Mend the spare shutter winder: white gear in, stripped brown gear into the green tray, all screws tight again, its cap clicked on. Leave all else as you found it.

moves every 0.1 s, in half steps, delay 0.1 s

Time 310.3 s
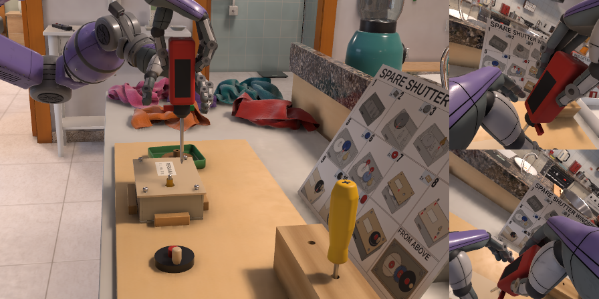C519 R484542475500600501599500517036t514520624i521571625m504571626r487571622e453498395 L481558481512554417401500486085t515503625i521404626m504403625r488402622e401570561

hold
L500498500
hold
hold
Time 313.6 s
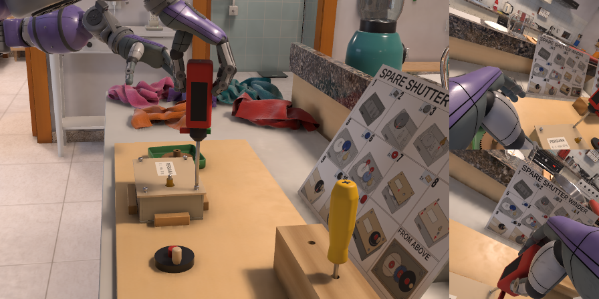C519 R492550468498600500600502504036t515520624i522570625m504571625r487571621e454503392 L464562532517554418402500480085t515503625i521404626m504403625r488402622e359549579

hold
hold
hold
R499512499
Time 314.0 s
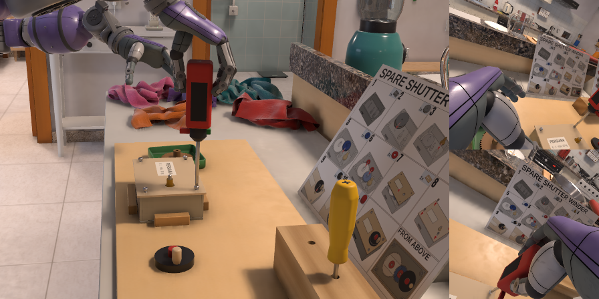C519 R492550468498600500600502504036t515520624i522570625m504571625r487571621e454503392 L464562532517554418402500480085t515503625i521404626m504403625r488402622e359549579

hold
hold
hold
hold
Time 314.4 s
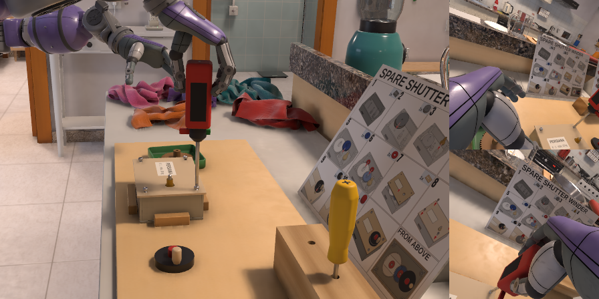C519 R492550468498600500600502504036t515520624i522570625m504571625r487571621e454503392 L464562532517554418402500480085t515503625i521404626m504403625r488402622e359549579

hold
hold
hold
hold
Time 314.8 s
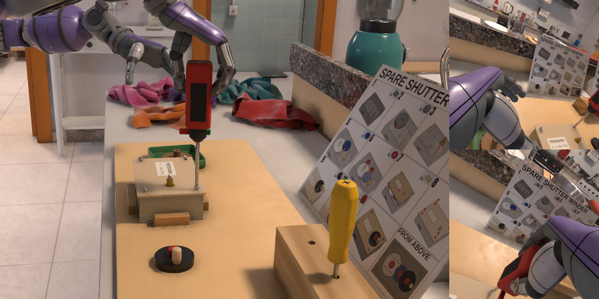C519 R492551468498600500600502504036t515520624i522570625m504571625r487571621e454503392 L464562532517554418402500480085t515503625i521404626m504403625r488402622e359549579

hold
hold
R501512499
hold
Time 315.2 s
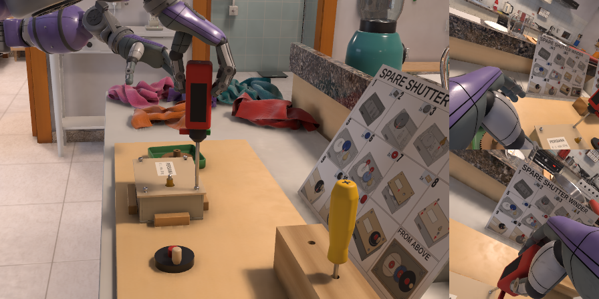C519 R492551468498600500600502504036t515520624i522570625m504571625r487571621e454503392 L464562532517554418402500480085t515503625i521404626m504403625r488402622e359549579

hold
hold
R500512500
hold
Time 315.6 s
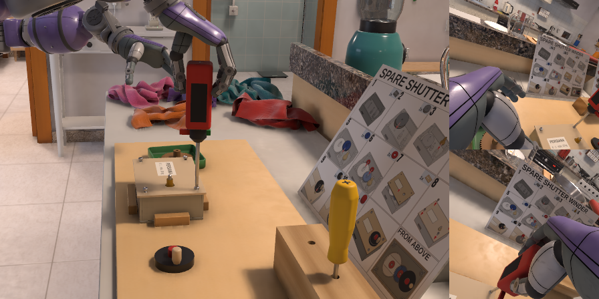C519 R492551468498600500600502504036t515520624i522570625m504571625r487571621e454503392 L464562532517554418402500480085t515503625i521404626m504403625r488402622e359549579

hold
R500512497
hold
hold
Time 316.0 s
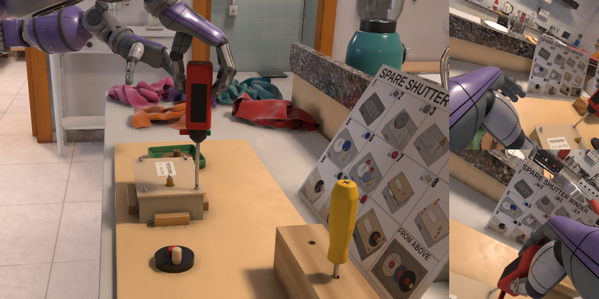C519 R492551468498600500600502504036t515520624i522570625m504571625r487571621e454503392 L464562532517554418402500480085t515503625i521404626m504403625r488402622e359549579

hold
hold
hold
hold
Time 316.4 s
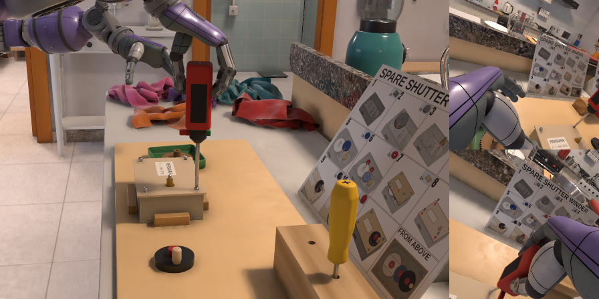C519 R492551468498600500600502504036t515520624i522570625m504571625r487571621e454503392 L464562532517554418402500480085t515503625i521404626m504403625r488402622e359549579

hold
hold
hold
hold
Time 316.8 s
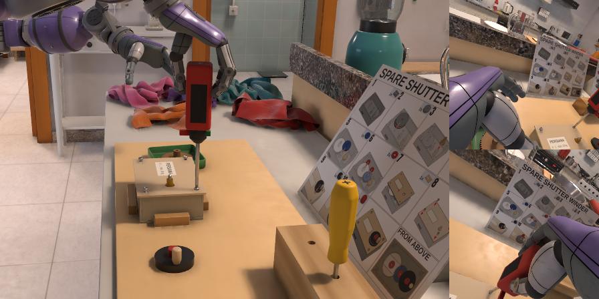C519 R492551468498600500600502504036t515520624i522570625m504571625r487571621e454503392 L464562532517554418402500480085t515503625i521404626m504403625r488402622e359549579

hold
R500512500
hold
hold
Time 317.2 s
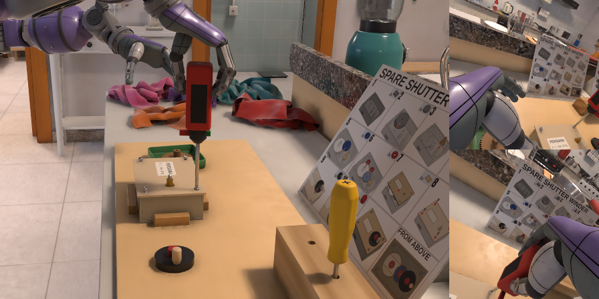C519 R492551468498600500600502504036t515520624i522570625m504571625r487571621e454503392 L464562532517554418402500480085t515503625i521404626m504403625r488402622e359549579

hold
Rt507543483r501493499
R500514497
Rt514545483i498481494r501492498
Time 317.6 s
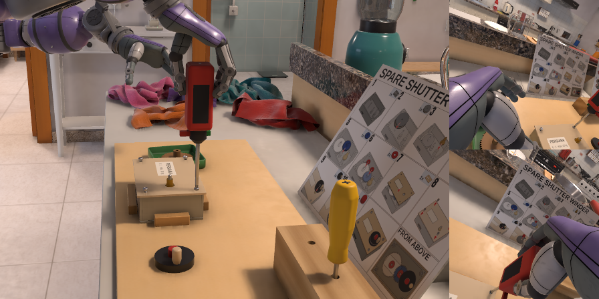C519 R492551468499600500600501505036t508519624i522568625m505571625r487573622e455504392 L464562532517554418402500480085t515503625i521404626m504403625r488402622e359549579

hold
Rt516545483r500491498
Rt517545483r500492498
hold
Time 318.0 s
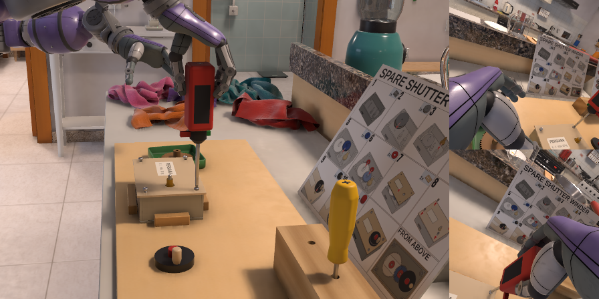C519 R491551468499600500600501506036t507519624i522567625m505571625r487574622e454504392 L464562532517554418402500480085t515503625i521404626m504403625r488402622e359549579

Rt519545482
hold
Rt520546482
hold
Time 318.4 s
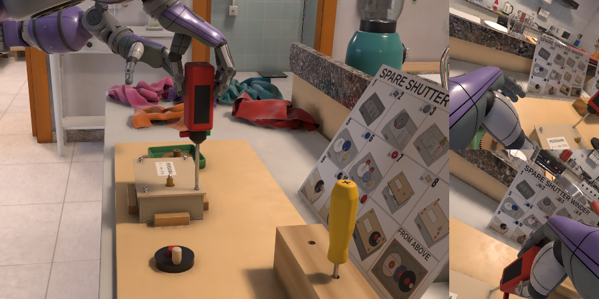C519 R491551468499600500600501507036t507519624i522567625m505571625r487574622e454504391 L464562532517554418402500480085t515503625i521404626m504403625r488402622e359549579

R503510497499500501500t521546481
R501504499499488501500
R499500499499480501500t522546481
R499500499500478500500i498480493
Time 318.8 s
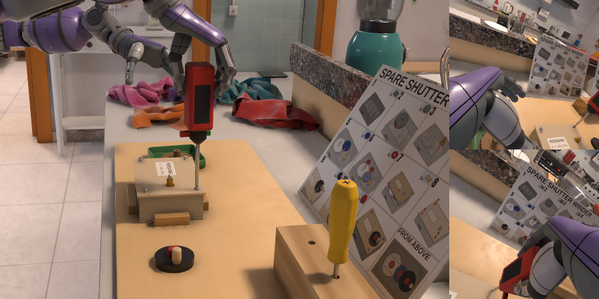C519 R491551468498600499599502512036t510519624i522568625m505571625r487573621e454504390 L464562532517554418402500480085t515503625i521404626m504403625r488402622e359549579

R499498501500478500500
R499498501500476500500
R499496501500476500500i498476492
R499496501500476500500t511544482r501495499
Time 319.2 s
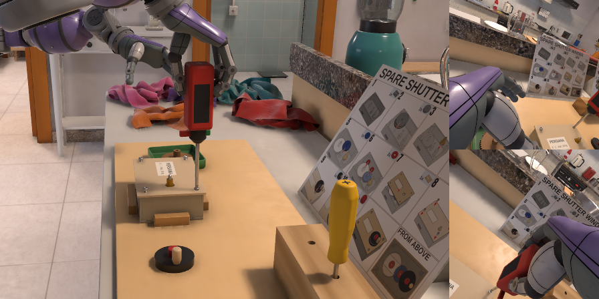C519 R491551468498600499595502531036t518520624i522570625m505570625r487570621e454506386 L464562532517554418402500480085t515503625i521404626m504403625r488402622e359549579

R499496501500478500500
R497496500500482500500t506543482i498474491
R497496500500486500500t503543482
R497496500500486500500e496500490
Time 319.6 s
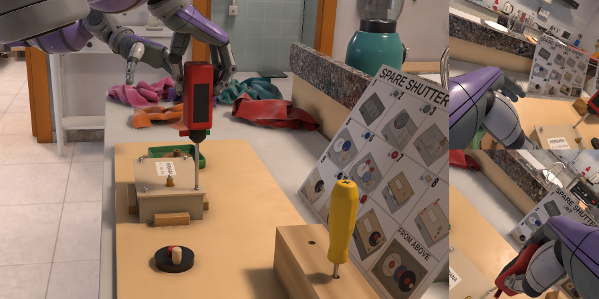C519 R491551468499600498588502547035t524521624i520571626m504569625r487567620e454508383 L464562532517554418402500480085t515503625i521404626m504403625r488402622e359549579

R497496500501488501500t500542483r500498500
R499496499501490501500
R500496500500492500500t497541483i502473491
R499496501500496500500
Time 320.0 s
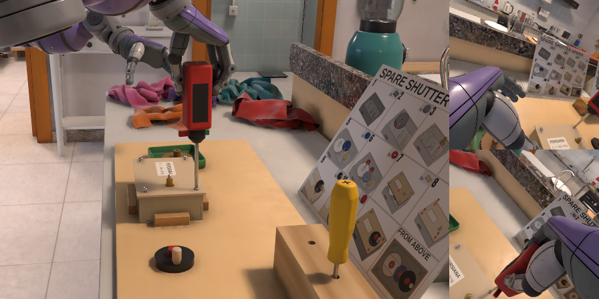C519 R491551468499600499583502556034t525521624i518572625m504568625r487565620e453509381 L464562532517554418402500480085t515503625i521404626m504403625r488402622e359549579

R499496501t495542483m501488495r500498500
R500494500
R500492500500506500500t495542483
R500490503500516500500
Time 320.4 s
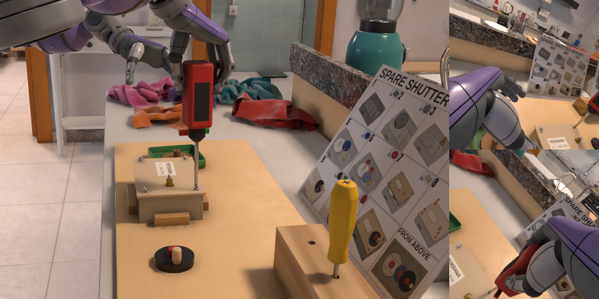C519 R491550468499600499582502557035t523521624i520572626m504569625r487566621e453509381 L464562532517554418402500480085t515503625i521404626m504403625r488402622e359549579

R498492515500524500500t495542483r501496499
R495494534500528500500
R495496537500524500500
R496498520500514500500t496542483
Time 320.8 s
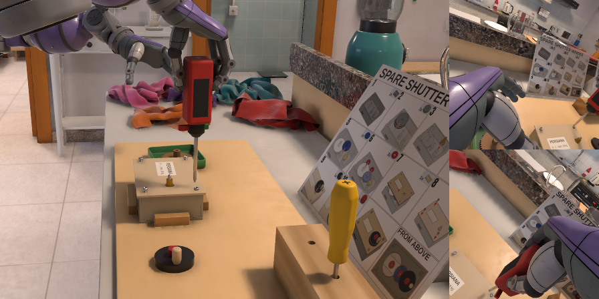C519 R490549471498600499590502544035t520521625i520571626m504570625r487568622e454506386 L464562532517554418402500480085t515503625i521404626m504403625r488402622e359549579

R498498504
hold
hold
R496482522
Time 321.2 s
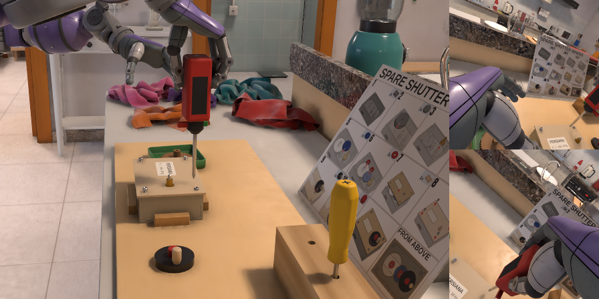C519 R490549474498600499592502538036t517520625i521571625m504570625r487569622e455505390 L464562532517554418402500480085t515503625i521404626m504403625r488402622e359549579

R491470546497504500500
R485474573497510500500e500470578
R483488588499516499500t498543483i500475492e499474598
R483498591499518499500e496482603
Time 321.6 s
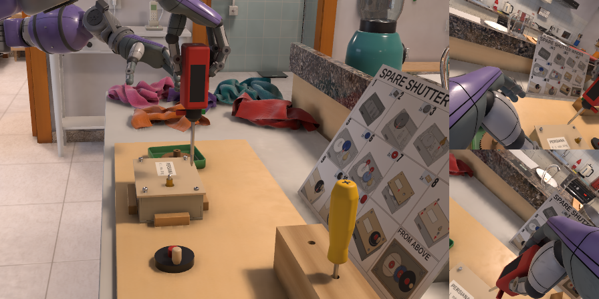C519 R488545483498600499594502535036t516520625i521571625m504570625r487569622e455502399 L464562532517554418402500480085t515503625i521404626m504403625r488402622e359549579

R483500591499520499500
R487508572499516499500
R488514552499510499500
R495510524
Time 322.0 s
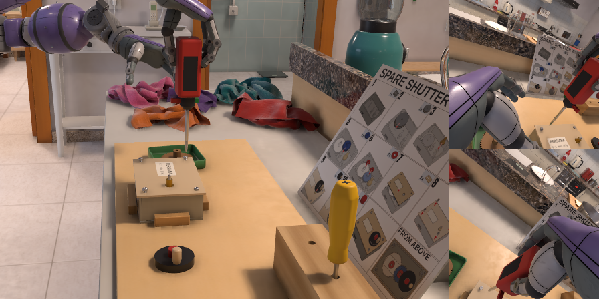C519 R484546501498600497597502523036t514520625i522570625m504570625r488571622e453499420 L464562532517554418402500480085t515503625i521404626m504403625r488402622e359549579

R498502507501502499500
hold
R500498500
Rt502544482i498477492
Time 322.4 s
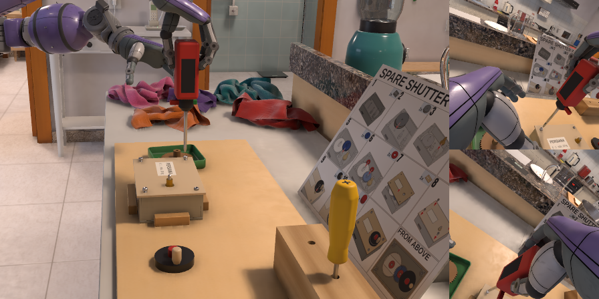C519 R484547504499600498598502520036t513520625i522570625m504570625r488571622e453500424 L464562532517554418402500480085t515503625i521404626m504403625r488402622e359549579

R501500499
R503504497
R501506499
R500506500
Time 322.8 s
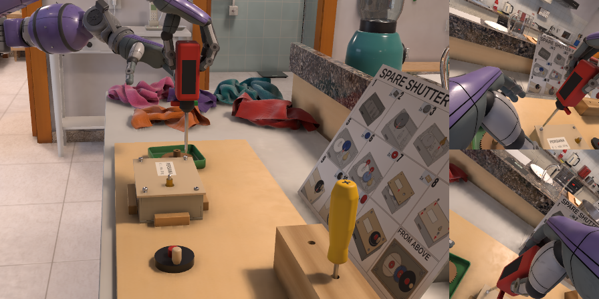C519 R484548504499600498598501520036t514520625i520570625m504570625r487571622e453500424 L464562532517554418402500480085t515503625i521404626m504403625r488402622e359549579

R499510499
R499512499
R500514500
R500516500
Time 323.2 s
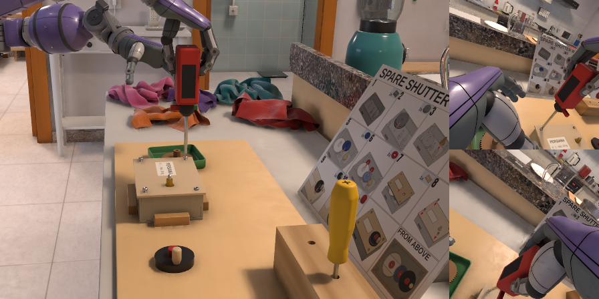C519 R484550504499600498598501520036t514520625i520570625m504570625r487571622e454501424 L464562532517554418402500480085t515503625i521404626m504403625r488402622e359549579

R500516500499500501500t503544482
hold
hold
hold
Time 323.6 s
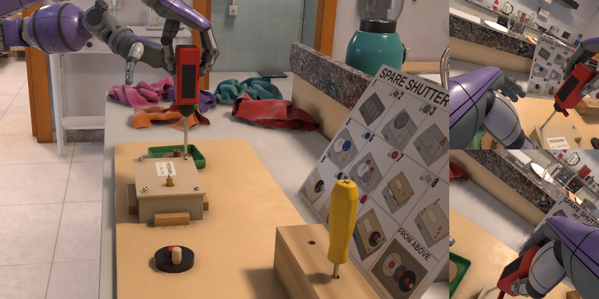C519 R484550504499600498598501520036t513519625i520570625m504570625r488570622e454501424 L464562532517554418402500480085t515503625i521404626m504403625r488402622e359549579

hold
hold
hold
hold
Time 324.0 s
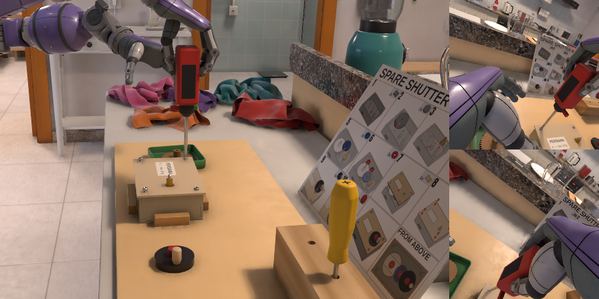C519 R484550504499600498598501520036t513519625i520570625m504570625r488570622e454501424 L464562532517554418402500480085t515503625i521404626m504403625r488402622e359549579

Rt504544482
hold
hold
hold
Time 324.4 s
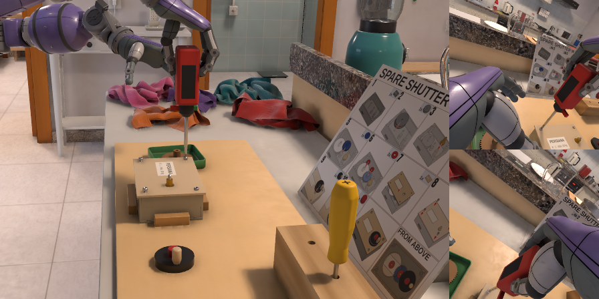C519 R484550504499600498598501520036t514519625i520570625m504570625r488570622e454501424 L464562532517554418402500480085t515503625i521404626m504403625r488402622e359549579

hold
hold
hold
hold
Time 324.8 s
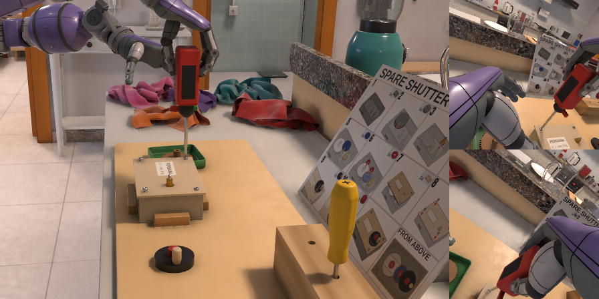C519 R484550504499600498598501520036t514519624i520570625m504570625r488570622e454502424 L464562532517554418402500480085t515503625i521404626m504403625r488402622e359549579

hold
hold
hold
hold
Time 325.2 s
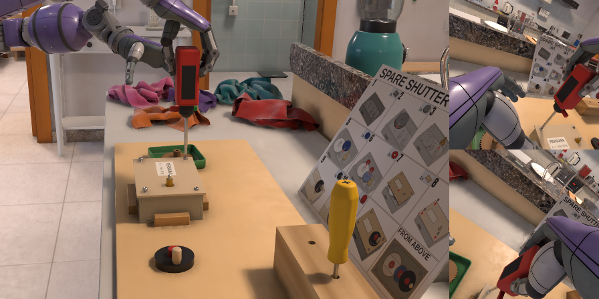C519 R484550504499600498598502520036t514519624i520570625m504570625r488570622e454502424 L464562532517554418402500480085t515503625i521404626m504403625r488402622e359549579

R500512500
Rt505544482m500487495r500493498
hold
hold
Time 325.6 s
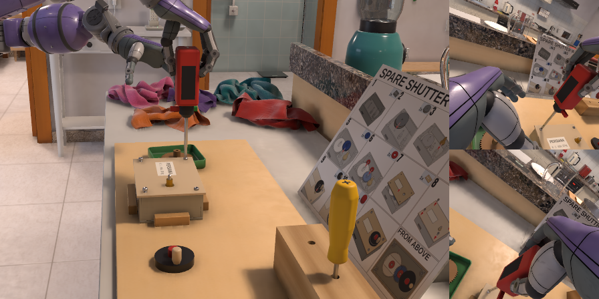C519 R484551504499600498598502520036t515519625i520570625m504570625r487570622e454502424 L464562532517554418402500480085t515503625i521404626m504403625r488402622e359549579

hold
R499512499
hold
hold
